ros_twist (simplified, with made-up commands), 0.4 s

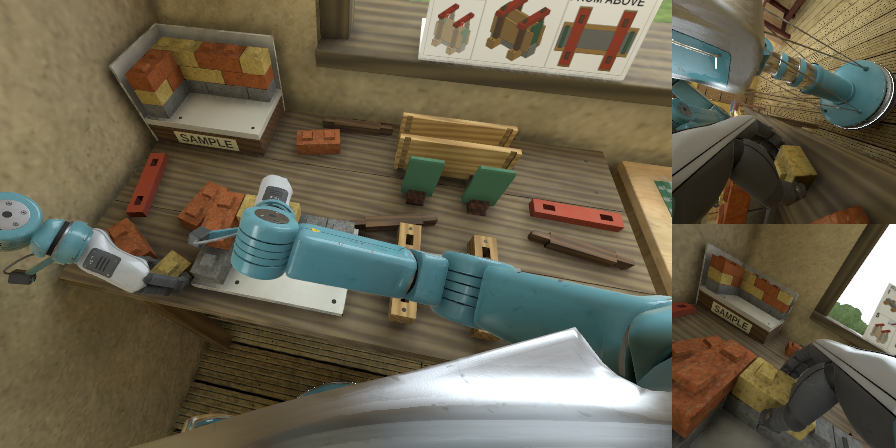R 475 29 78, 30 16 -94, 89 -39 22, 52, tips 16 12 125, 21 80 125, 4 78 125. L 419 233 28, 31 -33 -89, 73 69 0, 46, tips 15 -16 124, 21 -77 125, 4 -78 125. Base. Camera 129 -16 547, 52 -12 -84, -23 -97 0

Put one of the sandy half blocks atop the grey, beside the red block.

right_twist: {linear: {x: 0.002, y: -0.001, z: 0.067}, angular: {x: 0.00, y: 0.00, z: 0.00}}
right_gripper: {position: 0.067}
right_thumb: {thumb_x: -0.003, thumb_y: -0.014, thumb_z: 0.000}
right_index: {index_x: 0.000, index_y: 0.016, index_z: 0.000}
right_middle: {middle_x: 0.000, middle_y: 0.017, middle_z: 0.000}
left_twist: {linear: {x: -0.001, y: 0.000, z: 0.023}, angular: {x: 0.00, y: 0.00, z: 0.00}}
left_gripper: {position: 0.032}
left_thumb: {thumb_x: 0.000, thumb_y: 0.000, thumb_z: 0.000}
left_index: {index_x: 0.000, index_y: 0.000, index_z: 0.000}
left_middle: {middle_x: 0.000, middle_y: 0.000, middle_z: 0.000}
cmd_vel: {linear: {x: 0.000, y: 0.000}, angular: {z: 0.000}}
